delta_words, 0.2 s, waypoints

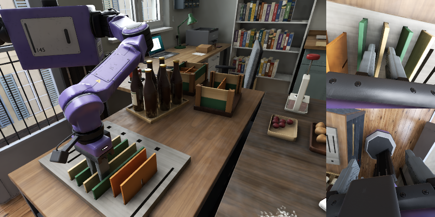R -671 33 543, 0 100 0, -97 0 22, 94. L -187 397 373, -1 100 0, -82 0 57, 24. Base. Camera 446, -2 48 88, 100 4 0

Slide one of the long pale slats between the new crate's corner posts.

R right 0 L down 5 tipaway 0 close 24
